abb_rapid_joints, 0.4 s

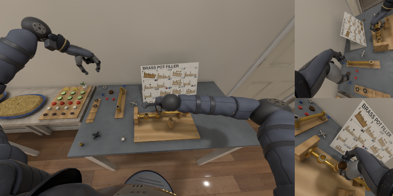R joints 79 25 -95 114 41 -77 81, 490 2 113, 0 0 -100, 97 26 0, 23, tips 14 28 124, 25 66 125, 6 66 125, -10 40 59, -21 40 53. L joints 84 70 -61 89 104 -80 -26, 539 380 321, 0 0 -100, -71 71 0, 39, tips 15 -19 124, 24 -74 125, 6 -74 125, -10 -40 66, -21 -39 60. Torso joints 758. Base. Camera 129 13 608, 67 11 -73, 16 -99 0
T_ROB_R: MoveAbsJ [79.3,25.2,-95.2,113.9,40.6,-77.0,80.5], vmax, fine, tool0;
T_ROB_R: g_MoveTo 23.0;
T_ROB_R: Set_thumb [14.4,28.0,124.2];
T_ROB_R: Set_index [24.7,65.6,125.5];
T_ROB_R: Set_middle [6.3,66.4,125.3];
T_ROB_R: Set_ring [-9.8,40.3,59.1];
T_ROB_R: Set_little [-21.4,40.0,53.4];
T_ROB_L: MoveAbsJ [84.0,70.3,-60.8,88.7,103.8,-80.1,-25.8], vmax, fine, tool0;
T_ROB_L: g_MoveTo 39.5;
T_ROB_L: Set_thumb [14.5,-19.2,124.4];
T_ROB_L: Set_index [24.0,-73.7,125.5];
T_ROB_L: Set_middle [6.3,-73.7,125.0];
T_ROB_L: Set_ring [-10.1,-39.9,66.3];
T_ROB_L: Set_little [-21.1,-38.6,59.9];
Set_torso [757.7];
Set_base [0.0,0.0,0.0];

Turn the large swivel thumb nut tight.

T_ROB_R: MoveAbsJ [77.4,19.9,-93.5,111.9,39.2,-90.9,95.9], vmax, fine, tool0;
T_ROB_R: g_MoveTo 8.2;
T_ROB_R: Set_thumb [17.6,49.6,117.7];
T_ROB_R: Set_index [21.7,54.2,122.0];
T_ROB_R: Set_middle [5.4,54.5,121.3];
T_ROB_R: Set_ring [-9.8,42.0,55.9];
T_ROB_R: Set_little [-21.3,40.8,52.1];
T_ROB_L: MoveAbsJ [84.0,70.4,-60.8,88.8,103.7,-80.1,-25.7], vmax, fine, tool0;
T_ROB_L: g_MoveTo 39.7;
T_ROB_L: Set_thumb [14.6,-19.3,124.4];
T_ROB_L: Set_index [24.0,-73.8,125.5];
T_ROB_L: Set_ring [-10.1,-39.9,66.2];
T_ROB_L: Set_little [-20.8,-38.6,59.9];
